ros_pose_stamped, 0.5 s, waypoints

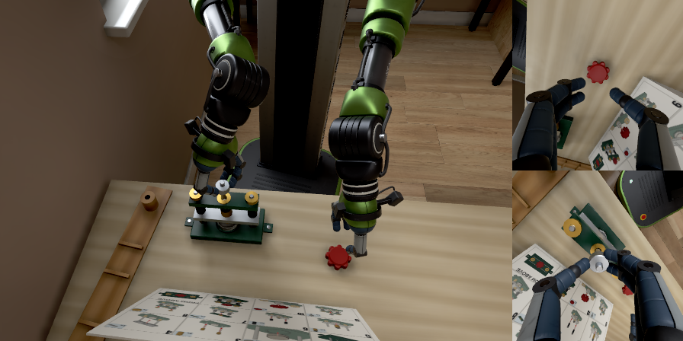R 496 -20 927, 0 -1 -100, -90 43 0, 19, tips 0 -19 145, 12 17 147, -12 18 147. L 498 249 859, 0 0 -100, 88 48 0, 35, tips 0 26 145, 12 -26 147, -12 -26 147. Base. Camera 869 190 1542, -56 -20 -80, -31 95 -2
right_pose: {position: {x: 0.4956, y: -0.0196, z: 0.9274}, orientation: {x: 0.532, y: -0.847, z: 0.002, w: 0.003}}
right_gripper: {position: 0.0191}
right_thumb: {thumb_x: 0.0000, thumb_y: -0.0186, thumb_z: 0.1448}
right_index: {index_x: 0.0115, index_y: 0.0169, index_z: 0.1465}
right_middle: {middle_x: -0.0115, middle_y: 0.0185, middle_z: 0.1466}
left_pose: {position: {x: 0.4983, y: 0.2493, z: 0.8593}, orientation: {x: 0.512, y: 0.859, z: -0.001, w: 0.000}}
left_gripper: {position: 0.0349}
left_thumb: {thumb_x: 0.0000, thumb_y: 0.0263, thumb_z: 0.1451}
left_index: {index_x: 0.0115, index_y: -0.0255, index_z: 0.1467}
left_middle: {middle_x: -0.0115, middle_y: -0.0259, middle_z: 0.1467}
base: {forward: 0.0000, left: 0.0000, turn_left: 0.000}

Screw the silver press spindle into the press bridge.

right_pose: {position: {x: 0.4961, y: -0.0204, z: 0.9167}, orientation: {x: 0.532, y: -0.847, z: 0.002, w: 0.003}}
right_gripper: {position: 0.0042}
right_thumb: {thumb_x: 0.0000, thumb_y: -0.0043, thumb_z: 0.1395}
right_index: {index_x: 0.0115, index_y: 0.0047, index_z: 0.1421}
right_middle: {middle_x: -0.0115, middle_y: 0.0062, middle_z: 0.1420}
left_pose: {position: {x: 0.4982, y: 0.2494, z: 0.8594}, orientation: {x: 0.512, y: 0.859, z: 0.000, w: 0.000}}
left_gripper: {position: 0.0353}
left_thumb: {thumb_x: 0.0000, thumb_y: 0.0264, thumb_z: 0.1451}
left_index: {index_x: 0.0115, index_y: -0.0253, index_z: 0.1467}
left_middle: {middle_x: -0.0115, middle_y: -0.0264, middle_z: 0.1465}
base: {forward: 0.0001, left: 0.0000, turn_left: 0.000}
